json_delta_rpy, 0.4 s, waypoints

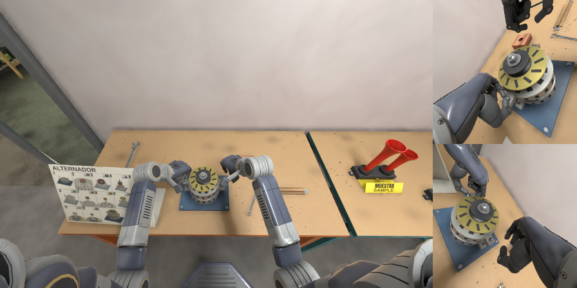R 476 -50 166, 0 0 -100, 85 52 0, 7, tips 17 31 107, 18 63 108, 6 43 75, -10 40 66, -21 39 60. L 480 144 118, 1 -1 -100, -82 57 -1, 0, tips 20 -39 105, 18 -56 109, 6 -45 63, -10 -43 56, -22 -42 51. Base. Head 0 50. Camera 112 1 810, 64 0 -77, 0 -100 0

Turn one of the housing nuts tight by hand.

{"right": {"position": {"x": -0.3, "y": -0.8, "z": -0.2}, "grip": 0.06, "thumb": {"thumb_x": 0.0, "thumb_y": 0.9, "thumb_z": -0.8}, "index": {"index_x": 0.0, "index_y": -0.1, "index_z": 0.3}, "middle": {"middle_x": -0.1, "middle_y": 0.2, "middle_z": -0.4}, "ring": {"ring_x": 0.2, "ring_y": 0.1, "ring_z": 0.6}, "little": {"little_x": 0.4, "little_y": 0.2, "little_z": -0.2}}, "left": {"position": {"x": -1.1, "y": -0.5, "z": 0.3}, "rotation": {"roll": 0.2, "pitch": 0.3, "yaw": -0.2}, "thumb": {"thumb_x": 0.0, "thumb_y": 3.1, "thumb_z": 0.0}, "index": {"index_x": 0.0, "index_y": -3.1, "index_z": 0.1}, "middle": {"middle_x": 0.0, "middle_y": -0.1, "middle_z": 0.9}, "ring": {"ring_x": -0.1, "ring_y": -0.1, "ring_z": -0.1}, "little": {"little_x": 0.4, "little_y": 0.4, "little_z": 0.4}}, "base": {"forward": -0.4, "left": 0.1, "turn_left": 0.0}}
